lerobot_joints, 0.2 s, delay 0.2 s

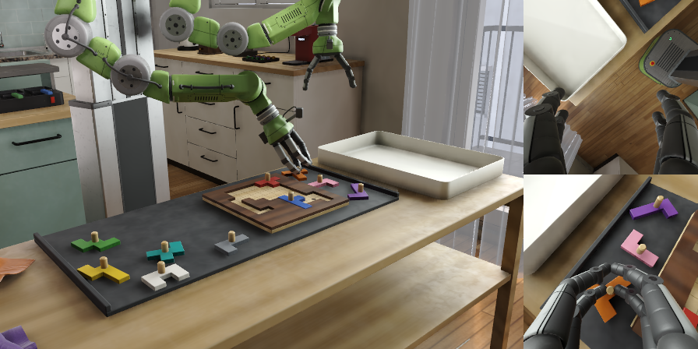R joints -45 -25 67 46 146 65 -78, 479 115 46, 54 21 -82, 35 -94 0, 0, tips 18 -6 146, 18 7 146, -18 12 147, -18 -13 147. L joints 38 -29 91 54 124 152 113, 401 409 216, 9 -7 -99, -85 -52 -4, 126, tips 18 74 147, 18 -74 147, -18 -74 147, -18 74 147. Torso joints 770. Base. Camera 1186 -1064 484, -55 77 -32, 82 58 -2
{"right_j1.pos": -44.7, "right_j2.pos": -25.2, "right_j3.pos": 66.6, "right_j4.pos": 45.8, "right_j5.pos": 146.0, "right_j6.pos": 65.1, "right_j7.pos": -78.2, "right_grip.pos": 0, "right_thumb_x.pos": 18.4, "right_thumb_y.pos": -5.6, "right_thumb_z.pos": 146.4, "right_index_x.pos": 18.4, "right_index_y.pos": 7.2, "right_index_z.pos": 146.1, "right_middle_x.pos": -18.4, "right_middle_y.pos": 11.9, "right_middle_z.pos": 147.1, "right_ring_x.pos": -18.4, "right_ring_y.pos": -13.0, "right_ring_z.pos": 146.9, "left_j1.pos": 37.7, "left_j2.pos": -29.0, "left_j3.pos": 91.2, "left_j4.pos": 54.2, "left_j5.pos": 123.6, "left_j6.pos": 152.3, "left_j7.pos": 113.0, "left_grip.pos": 100, "left_thumb_x.pos": 18.4, "left_thumb_y.pos": 74.0, "left_thumb_z.pos": 146.6, "left_index_x.pos": 18.4, "left_index_y.pos": -74.1, "left_index_z.pos": 146.5, "left_middle_x.pos": -18.4, "left_middle_y.pos": -74.1, "left_middle_z.pos": 146.5, "left_ring_x.pos": -18.4, "left_ring_y.pos": 74.1, "left_ring_z.pos": 146.5, "t1.pos": 770.5, "forward.pos": 0.0, "left.pos": 0.0, "turn_left.pos": 0.0}

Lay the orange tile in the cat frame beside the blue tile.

{"right_j1.pos": -44.8, "right_j2.pos": -27.7, "right_j3.pos": 72.1, "right_j4.pos": 47.0, "right_j5.pos": 144.4, "right_j6.pos": 70.2, "right_j7.pos": -80.0, "right_grip.pos": 0, "right_thumb_x.pos": 18.4, "right_thumb_y.pos": -3.2, "right_thumb_z.pos": 145.3, "right_index_x.pos": 18.4, "right_index_y.pos": 3.2, "right_index_z.pos": 144.3, "right_middle_x.pos": -18.4, "right_middle_y.pos": 4.7, "right_middle_z.pos": 144.7, "right_ring_x.pos": -18.4, "right_ring_y.pos": -6.3, "right_ring_z.pos": 144.4, "left_j1.pos": 37.8, "left_j2.pos": -28.9, "left_j3.pos": 89.7, "left_j4.pos": 55.2, "left_j5.pos": 124.4, "left_j6.pos": 151.3, "left_j7.pos": 113.8, "left_grip.pos": 100, "left_thumb_x.pos": 18.4, "left_thumb_y.pos": 74.0, "left_thumb_z.pos": 146.6, "left_index_x.pos": 18.4, "left_index_y.pos": -74.1, "left_index_z.pos": 146.5, "left_middle_x.pos": -18.4, "left_middle_y.pos": -74.1, "left_middle_z.pos": 146.5, "left_ring_x.pos": -18.4, "left_ring_y.pos": 74.1, "left_ring_z.pos": 146.5, "t1.pos": 776.4, "forward.pos": -0.1, "left.pos": -0.1, "turn_left.pos": 0.0}
